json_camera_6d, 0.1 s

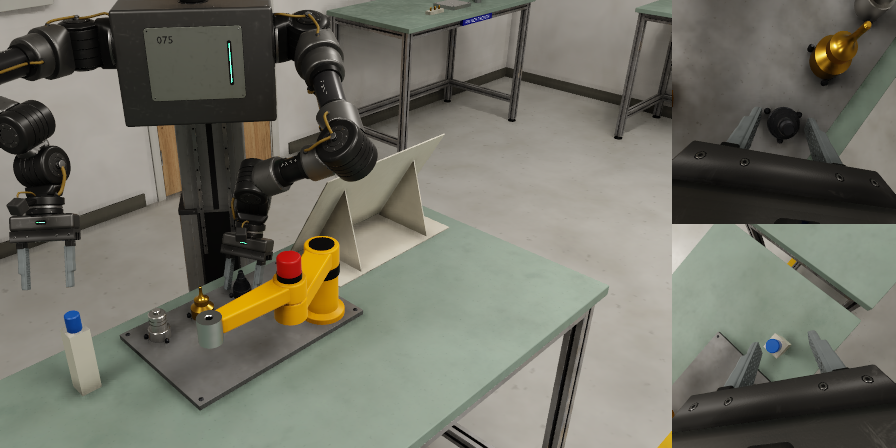R -518 104 1265, 6 100 -3, -99 6 -10, 65. L -218 146 1622, -15 98 10, -93 -17 31, 61. Base. Camera 1824, 0 -88 -48
{"right": {"position": [-0.518, 0.104, 1.265], "rotation": [0.101, -0.032, -0.994, -0.993, 0.059, -0.103], "gripper": 0.065}, "left": {"position": [-0.218, 0.146, 1.622], "rotation": [-0.324, 0.042, -0.945, -0.934, -0.174, 0.313], "gripper": 0.061}, "base": [0.000, 0.000, 0.000]}

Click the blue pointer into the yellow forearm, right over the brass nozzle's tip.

{"right": {"position": [-0.511, 0.107, 1.269], "rotation": [0.127, -0.038, -0.991, -0.989, 0.073, -0.130], "gripper": 0.058}, "left": {"position": [-0.217, 0.137, 1.616], "rotation": [-0.324, 0.042, -0.945, -0.934, -0.174, 0.313], "gripper": 0.061}, "base": [0.000, 0.000, 0.000]}
